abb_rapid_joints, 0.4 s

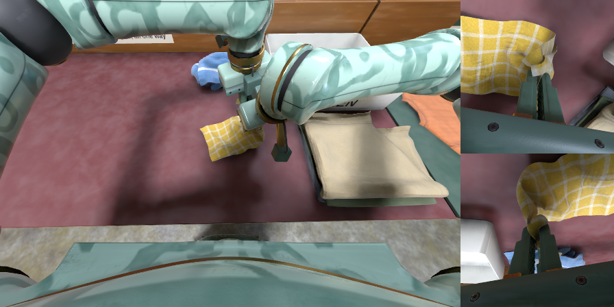R joints 105 29 -87 134 102 -118 121, 457 -67 101, 49 6 -87, -34 93 -12, 8. L joints 114 8 -95 89 127 -97 -50, 510 -43 97, 4 -10 -99, 34 -93 11, 4. Torso joints 193. Base. Head 0 62. Camera 198 0 405, 47 0 -88, 0 -100 0
T_ROB_R: MoveAbsJ [105.4,28.5,-87.1,133.9,102.3,-117.9,121.1], vmax, fine, tool0;
T_ROB_R: g_MoveTo 7.8;
T_ROB_L: MoveAbsJ [114.4,8.1,-94.7,89.2,126.8,-96.8,-49.7], vmax, fine, tool0;
T_ROB_L: g_MoveTo 4.0;
Set_torso [192.5];
Set_base [0.0,0.0,0.0];
Set_head [0.0,62.1];

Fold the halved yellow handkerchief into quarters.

T_ROB_R: MoveAbsJ [107.5,18.8,-94.6,130.9,102.4,-122.0,129.5], vmax, fine, tool0;
T_ROB_R: g_MoveTo 5.1;
T_ROB_L: MoveAbsJ [109.7,17.1,-93.5,100.7,116.8,-89.6,-49.5], vmax, fine, tool0;
T_ROB_L: g_MoveTo 0.0;
